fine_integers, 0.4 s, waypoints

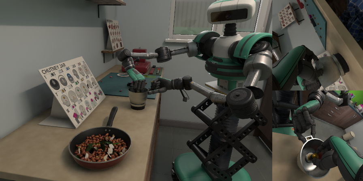R 552 -49 896, 3 -4 -100, -63 78 -5, 5, tips 15 33 124, 16 62 126, 7 44 66, -10 42 60, -21 41 54. L 484 -51 893, 95 3 -31, -3 100 1, 12, tips 15 -28 124, 15 -65 125, 6 -45 62, -10 -43 56, -22 -42 51. Base. Camera 800 934 1244, -22 -92 -32, -97 22 3
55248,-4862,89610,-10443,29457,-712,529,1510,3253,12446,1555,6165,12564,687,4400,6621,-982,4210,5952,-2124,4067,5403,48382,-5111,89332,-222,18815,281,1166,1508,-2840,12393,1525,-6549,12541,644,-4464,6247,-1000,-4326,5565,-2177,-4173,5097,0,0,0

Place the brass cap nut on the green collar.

55233,-4850,89306,-10440,29454,-715,0,1614,3919,12281,1605,5509,12414,683,4411,6573,-1005,4208,5870,-2101,4075,5369,48361,-5109,89323,-227,18815,290,0,1913,-6312,10816,2150,-2984,10835,643,-4416,6273,-1031,-4274,5576,-2118,-4108,5107,19,16,-2
